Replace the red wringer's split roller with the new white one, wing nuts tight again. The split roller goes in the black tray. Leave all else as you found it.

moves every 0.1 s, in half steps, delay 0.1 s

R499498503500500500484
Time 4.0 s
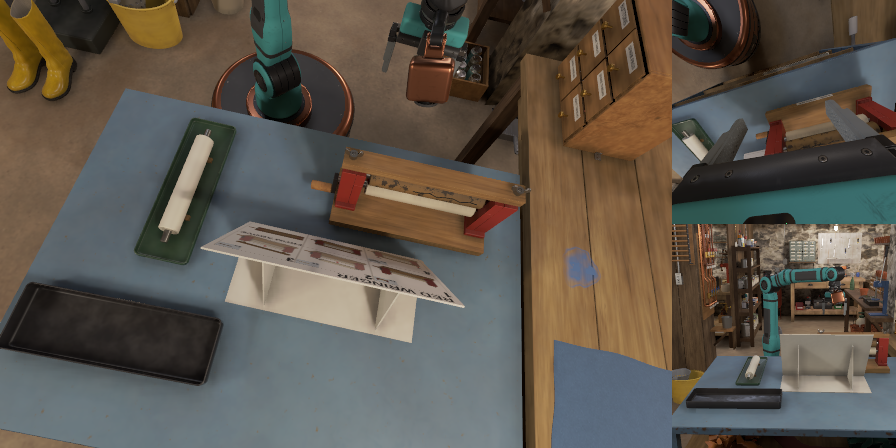C568 R552633386500600500597500475110

R495498498500494500500
R489496489500484500476
R481496480500472500500
R475496472500464500492
R473496468500458500500
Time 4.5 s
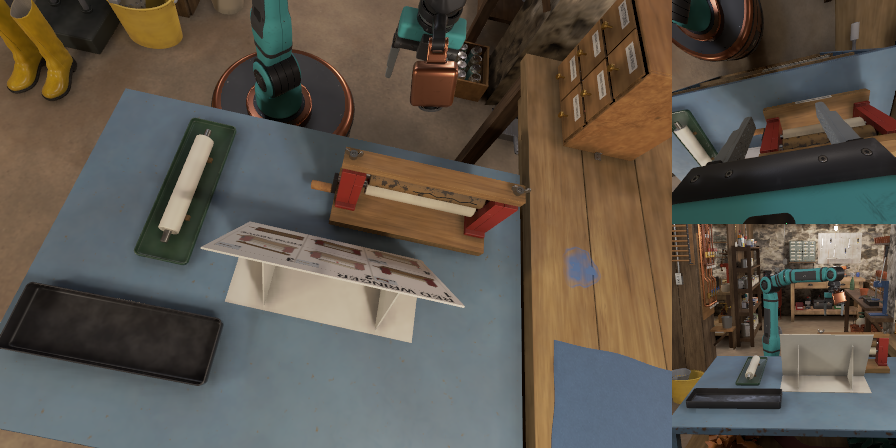C568 R550633384500600500599500486077

R472496466499456498493
R472496464497456499500
R470496465498456501493
R470496465498456501500
R471498467500456500494
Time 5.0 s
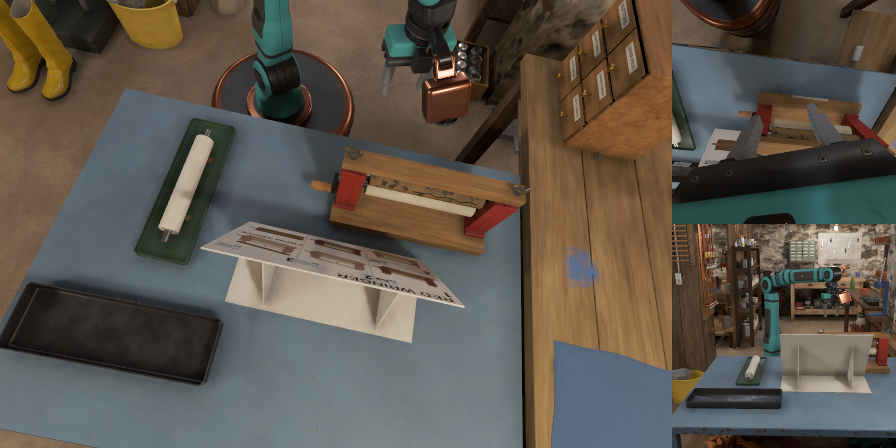C568 R544632375500600500598500520063

R471496467500456500500
R471496467500456500500
R472496464500456500500
R472496464500458500500
R472496464500458500500
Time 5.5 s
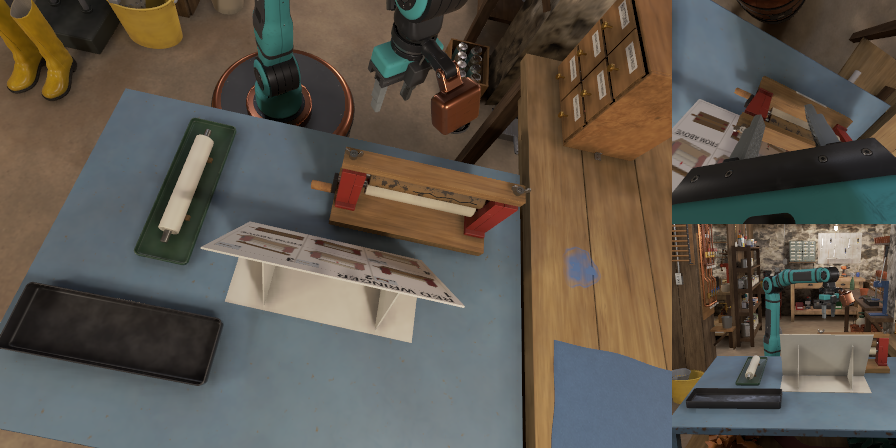C568 R538632367500600500586500551057

R471496467498456501497
R471496467498456501497
R471496467500456500500
R470496465500456500500
R472498464500456500500
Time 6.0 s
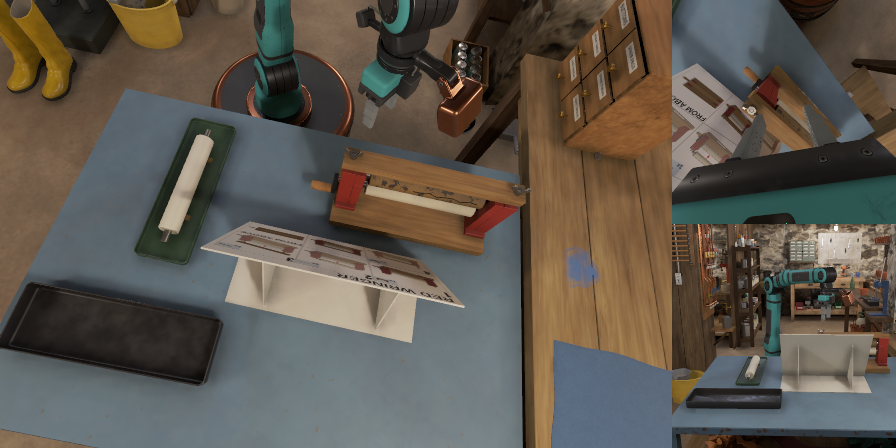C568 R532632359500600500564500577054

R472496464500456500500
R471496467500456500500
R471496467500458500500
R471498469500458500500
R477496471498464501500
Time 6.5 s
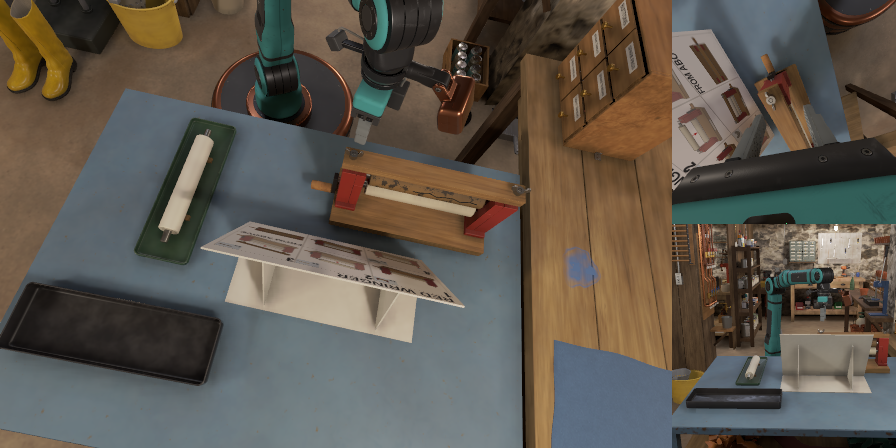C568 R526632351500600500535500594054

R482496477498472501500
R488496488498484501500
R494498496500492500500
hold
hold
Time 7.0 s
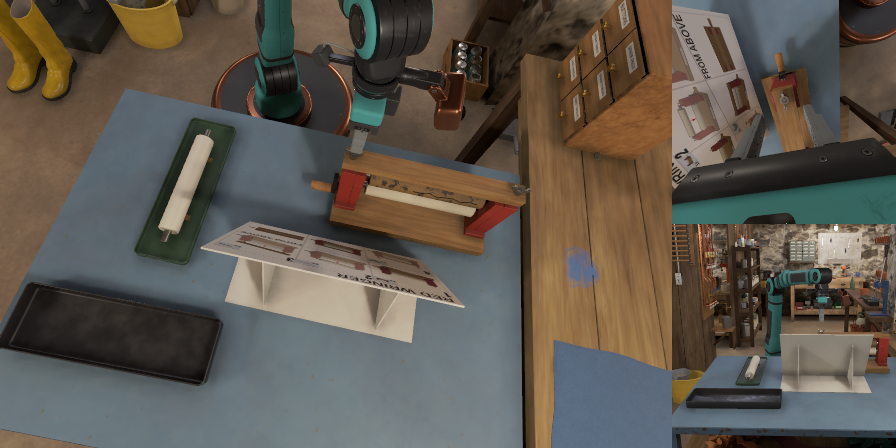C568 R523632347500600500519500598054

hold
hold
R497496503
R496494506
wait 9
R499524503500500500486
R500550500
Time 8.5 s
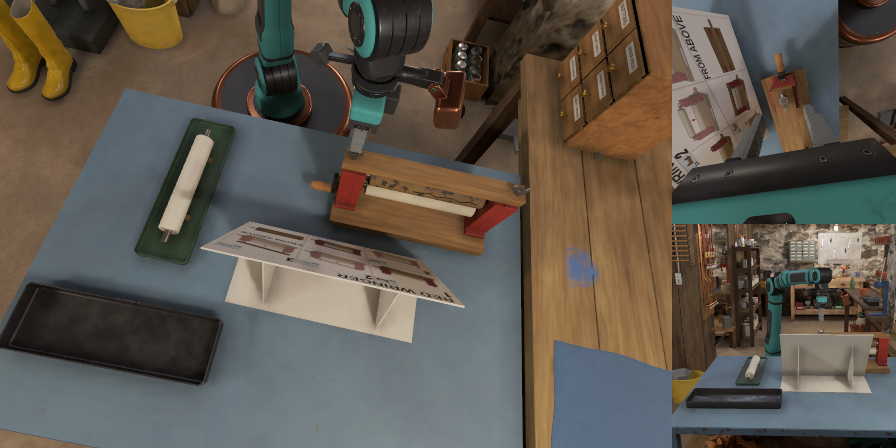C568 R523631348500600500519500598054

R500568500
R499566503
R497556503
R499544503
R499526503
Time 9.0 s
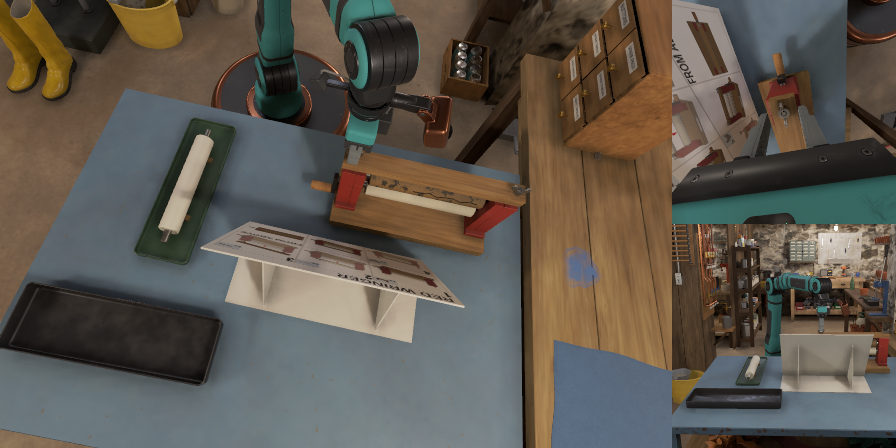C568 R523645347500600500519500598040

hold
hold
R499498503499500498460
hold
hold
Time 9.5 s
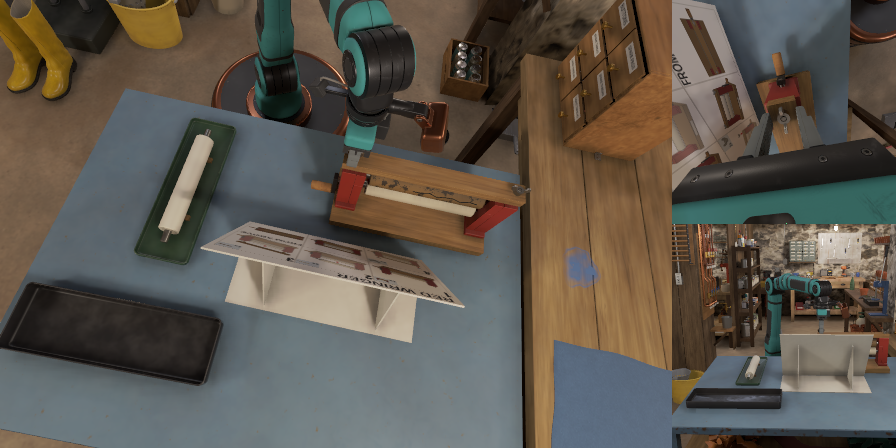C568 R523648347500600500519500598023

hold
hold
hold
R499496503500454500500
R499496503500406500500
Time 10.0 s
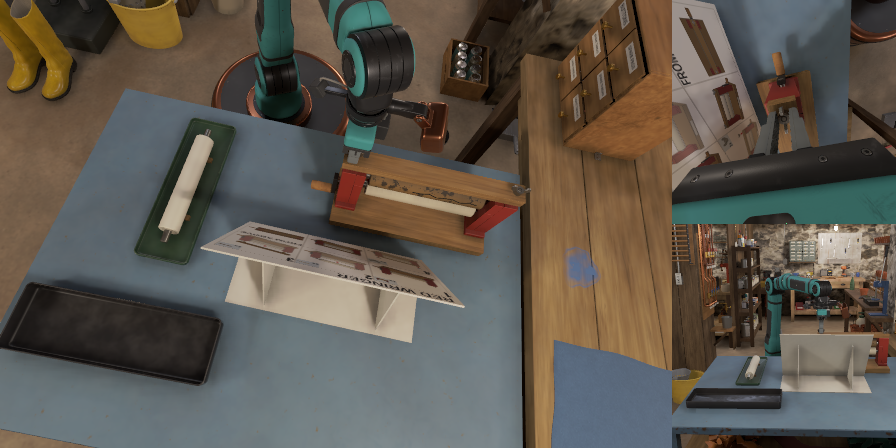C568 R523648347500600500518500598016

R499496503500372500500
R499496503500372500500
R499496503500410500500
hold
hold
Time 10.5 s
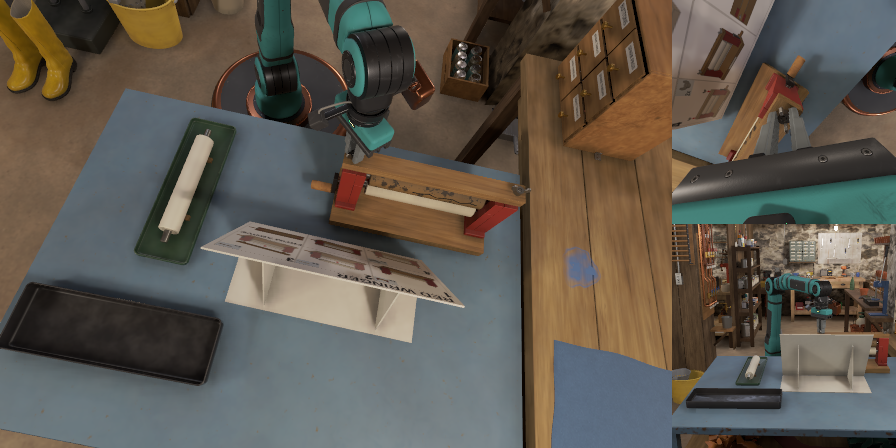C568 R523648347500600500441500581016

R499496503500498500500
hold
hold
R499496503500500500534
hold
hold
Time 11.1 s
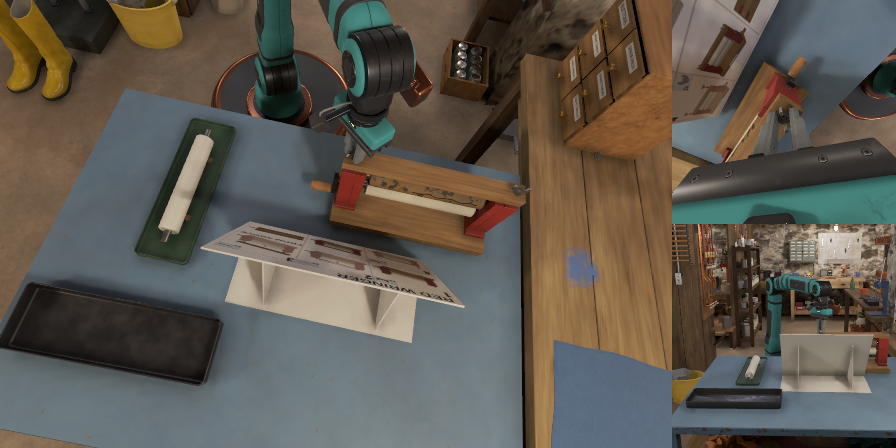C568 R523648347500600500439500579028

hold
R497496503
R497488503
R496482500
R490482482
R486490467
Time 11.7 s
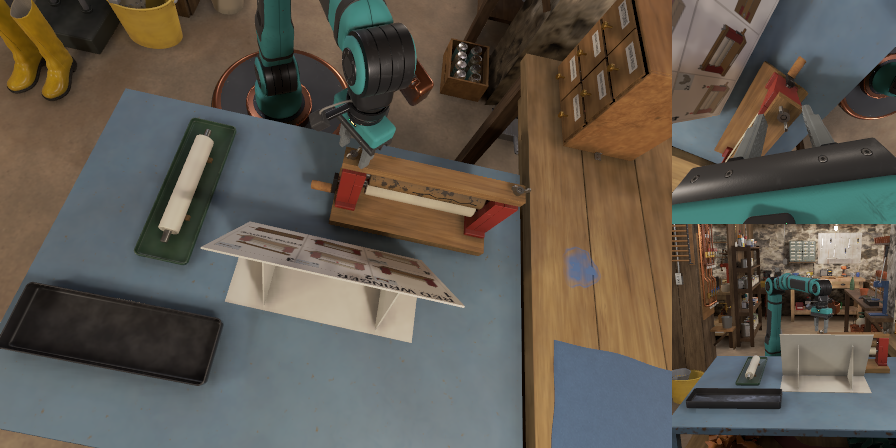C568 R523647347500600500439500579050

R487496469
hold
hold
R499496503
hold
